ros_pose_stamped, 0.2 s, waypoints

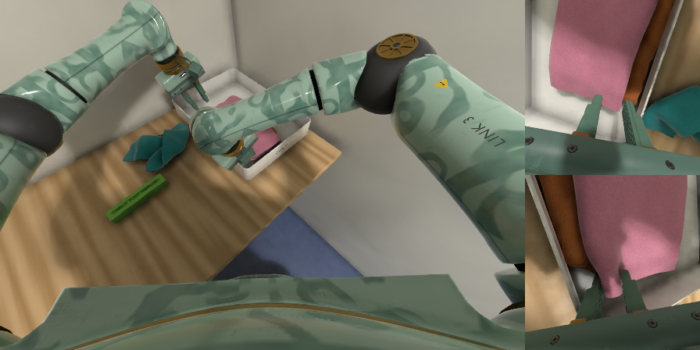R 493 32 31, 36 -25 -90, 60 -68 43, 25. L 651 176 101, 12 -21 -97, -64 73 -24, 30. Base. Camera 163 -2 484, 50 -2 -87, -3 -100 0
right_pose: {position: {x: 0.4928, y: 0.0322, z: 0.0310}, orientation: {x: 0.908, y: 0.354, z: 0.125, w: 0.188}}
right_gripper: {position: 0.0250}
left_pose: {position: {x: 0.6511, y: 0.1758, z: 0.1006}, orientation: {x: -0.347, y: 0.930, z: -0.122, w: 0.017}}
left_gripper: {position: 0.0300}
base: {forward: 0.0000, left: 0.0000, turn_left: 0.000}

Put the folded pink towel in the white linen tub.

right_pose: {position: {x: 0.4912, y: 0.0345, z: 0.0319}, orientation: {x: 0.918, y: 0.355, z: 0.109, w: 0.139}}
right_gripper: {position: 0.0280}
left_pose: {position: {x: 0.6511, y: 0.1756, z: 0.1005}, orientation: {x: -0.347, y: 0.930, z: -0.122, w: 0.017}}
base: {forward: 0.0000, left: 0.0000, turn_left: -0.001}
